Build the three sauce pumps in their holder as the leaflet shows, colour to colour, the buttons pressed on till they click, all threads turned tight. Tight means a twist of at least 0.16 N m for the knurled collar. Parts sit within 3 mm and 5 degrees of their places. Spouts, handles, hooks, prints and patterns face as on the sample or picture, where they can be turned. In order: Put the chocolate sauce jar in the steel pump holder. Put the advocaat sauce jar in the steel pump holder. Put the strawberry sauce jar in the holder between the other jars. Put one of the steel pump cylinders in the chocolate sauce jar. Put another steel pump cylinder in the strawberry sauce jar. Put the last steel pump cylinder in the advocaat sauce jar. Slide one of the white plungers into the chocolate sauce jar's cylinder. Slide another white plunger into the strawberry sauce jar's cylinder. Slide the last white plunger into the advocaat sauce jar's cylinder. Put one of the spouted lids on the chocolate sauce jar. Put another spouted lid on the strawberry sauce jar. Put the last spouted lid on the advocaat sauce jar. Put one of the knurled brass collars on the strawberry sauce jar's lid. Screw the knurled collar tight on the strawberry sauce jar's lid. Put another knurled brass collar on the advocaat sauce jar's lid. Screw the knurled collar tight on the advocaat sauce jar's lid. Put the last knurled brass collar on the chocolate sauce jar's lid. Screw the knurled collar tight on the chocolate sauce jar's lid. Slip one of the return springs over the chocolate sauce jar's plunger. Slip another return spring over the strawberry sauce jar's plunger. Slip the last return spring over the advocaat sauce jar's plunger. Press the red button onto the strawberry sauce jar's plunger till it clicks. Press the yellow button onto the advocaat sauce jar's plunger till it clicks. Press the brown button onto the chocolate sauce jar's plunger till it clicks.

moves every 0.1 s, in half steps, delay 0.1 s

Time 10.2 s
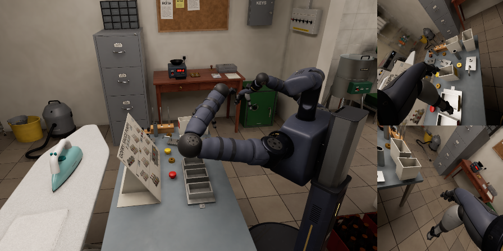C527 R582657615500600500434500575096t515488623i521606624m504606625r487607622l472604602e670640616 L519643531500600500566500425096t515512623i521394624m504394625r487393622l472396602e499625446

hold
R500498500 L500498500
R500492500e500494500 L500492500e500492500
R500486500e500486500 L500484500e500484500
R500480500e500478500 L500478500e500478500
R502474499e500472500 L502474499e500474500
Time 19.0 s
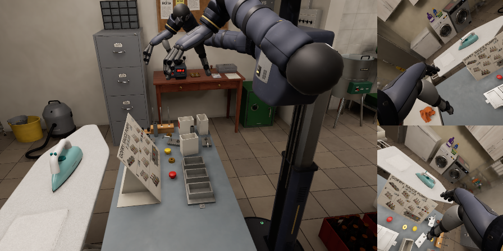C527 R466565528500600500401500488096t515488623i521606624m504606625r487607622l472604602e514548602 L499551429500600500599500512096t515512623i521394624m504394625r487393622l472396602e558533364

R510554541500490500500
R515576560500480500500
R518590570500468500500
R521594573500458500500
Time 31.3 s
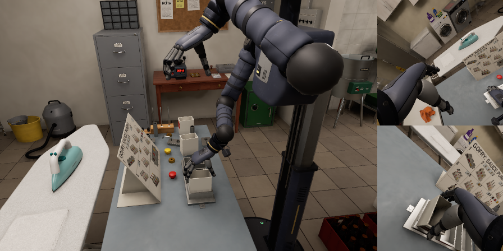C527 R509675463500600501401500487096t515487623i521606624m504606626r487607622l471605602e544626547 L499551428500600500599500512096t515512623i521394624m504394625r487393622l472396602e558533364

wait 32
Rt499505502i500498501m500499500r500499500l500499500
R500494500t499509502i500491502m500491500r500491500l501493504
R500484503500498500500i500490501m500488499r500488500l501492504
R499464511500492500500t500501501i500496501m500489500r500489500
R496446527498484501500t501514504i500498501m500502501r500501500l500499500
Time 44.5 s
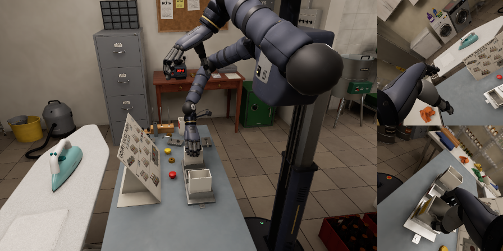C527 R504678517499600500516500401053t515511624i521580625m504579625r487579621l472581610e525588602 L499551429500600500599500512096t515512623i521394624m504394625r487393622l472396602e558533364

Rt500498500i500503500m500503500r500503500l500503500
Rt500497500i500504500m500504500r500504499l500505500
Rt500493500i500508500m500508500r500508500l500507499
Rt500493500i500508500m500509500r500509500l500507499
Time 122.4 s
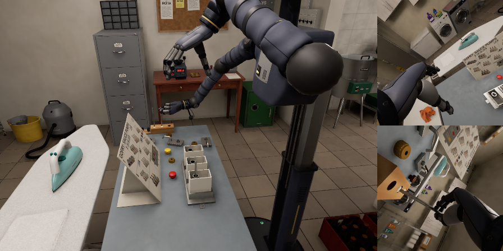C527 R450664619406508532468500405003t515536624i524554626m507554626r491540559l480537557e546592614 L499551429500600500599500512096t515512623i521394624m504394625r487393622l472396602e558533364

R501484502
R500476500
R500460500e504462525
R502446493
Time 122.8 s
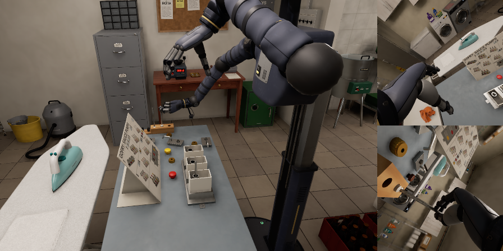C527 R450661619406508532467500405003t515536624i524554626m507554626r491540559l480537557e548589616 L499551429500600500599500512096t515512623i521394624m504394625r487393622l472396602e558533364

R515438465
R527434432
R538438410
R542444399498498501500
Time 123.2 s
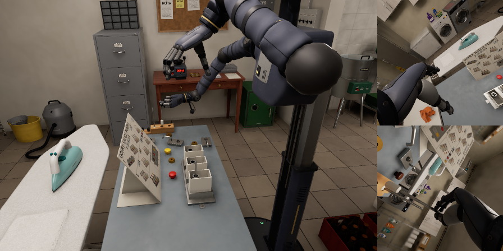C527 R453648612406509533467500406003t515536624i524554626m507554626r491540559l480537557e553577624 L499551429500600500599500512096t515512623i521394624m504394625r487393622l472396602e558533364

R543450394
R540452393
R543458394500498500500
R543460394
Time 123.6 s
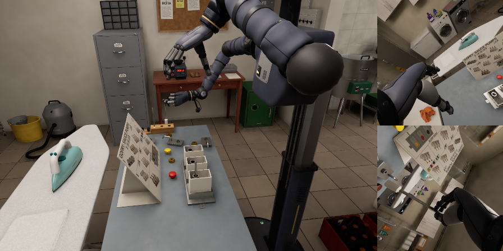C527 R462637589406509532468500405003t515536624i524554626m507554626r491540559l480537557e558570627 L499551429500600500599500512096t515512623i521394624m504394625r487393622l472396602e558533364

R544462392501496502500
R545466390
R545470390e480532485
R545476390e473546476
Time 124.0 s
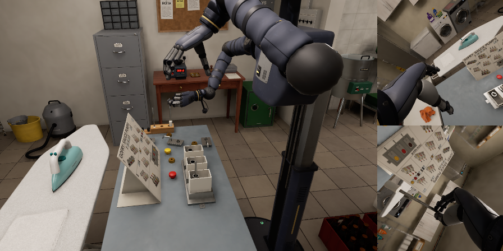C527 R472629566405508531469500405003t515536624i524554625m507554626r491540559l480537557e557572627 L499551429500600500599500512096t515512623i521394624m504394625r487393622l472396602e558533364

R543480388500498500500e473558470
R545484390e471570461
R546488388e470580450
R546492388e471588436
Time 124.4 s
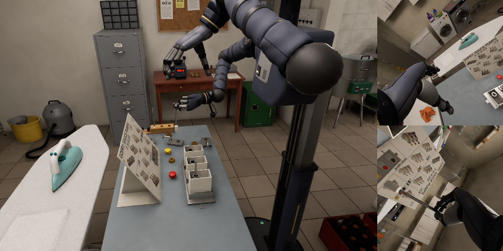C527 R482624541405509530470500405003t515536624i524554626m507554626r491540559l480537557e551584620 L499552429500600500599500512096t515512623i521394624m504394625r487393622l472396602e558533364

R546498388500498500500e474592423
R545502387e479592414
R545506387e485590402
R546512388500498500500e494582397
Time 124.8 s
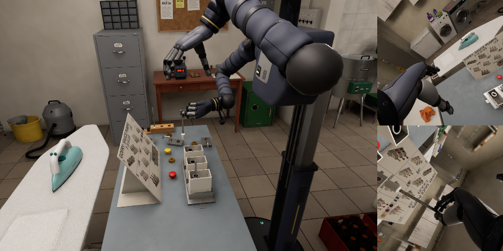C527 R492624517405509530470500405003t515536624i524554626m507554626r491540559l480537557e546604604 L499551429500600500599500512096t515512623i521394624m504394625r487393622l472396602e558533364

R544522395e502570398
R538530407e509556406
R526536440e509536438
R511534473e507516474
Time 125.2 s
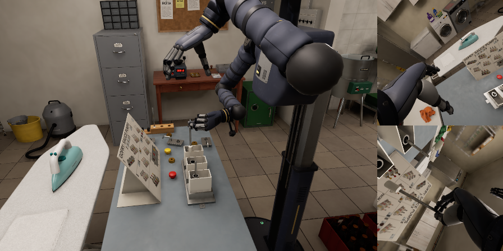C527 R501628494405508529471500404003t515536624i524554626m507554626r491540559l480537557e546620582 L499551428500600500599500512096t515512623i521394624m504394625r487393622l472396602e558533364

R503520495
R501506502
hold
R500500500
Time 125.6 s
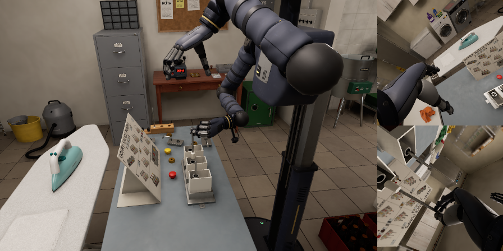C527 R502633490405508529471500404003t515536624i524554625m507554626r491540559l480537557e547622579 L499551429500600500599500512096t515512623i521394624m504394625r487393622l472396602e558533364

hold
R499506498
R496512498
R497516500
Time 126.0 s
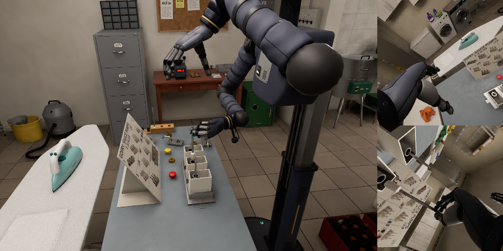C527 R502633490405508529471500404003t515536624i524554626m507554626r491540559l480537557e547622579 L499551428500600500599500512096t515512623i521394624m504394625r487393622l472396602e558533364

R500514500
R500512500
R500510500
R500512500
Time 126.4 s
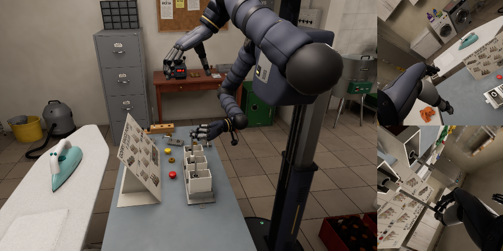C527 R502637490405508529471500404003t515536624i524554626m507554626r491540559l480537557e548622578 L499551429500600500599500512096t515512623i521394624m504394625r487393622l472396602e558533364

R500512500
R500510500
R501510502
hold
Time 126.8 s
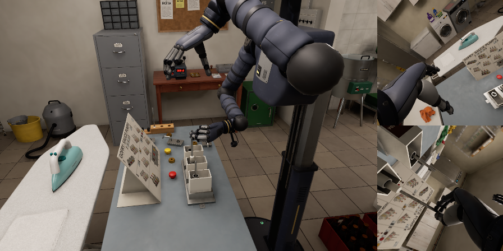C527 R502638490405508529471499404003t513537624i523554625m507554626r491540559l480537557e548622578 L499551429500600500599500512096t515512623i521394624m504394625r487393622l472396602e558533364

hold
hold
hold
R498500501
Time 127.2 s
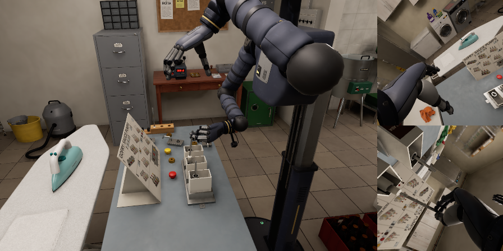C527 R502638490405508529471500404003t513537624i523554625m507554625r491540559l480537557e548622578 L499551428500600500599500512096t515512623i521394624m504394625r487393622l472396602e558533364

R500494500
R500490500500500500500
R500488500
R501490502
